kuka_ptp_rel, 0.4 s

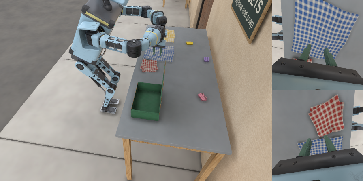R joints 118 23 -89 90 90 -91 -23, 534 -86 114, 0 1 -100, -100 1 0, 44. L joints 110 22 -78 89 82 -99 -25, 538 87 113, 0 0 -100, 100 0 0, 44. Torso joints 387. Base. Camera 560 -1379 973, -11 69 -71, 99 16 0

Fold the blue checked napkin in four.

SET_base({forward 0.1, left 65.5, turn_left 0.01})
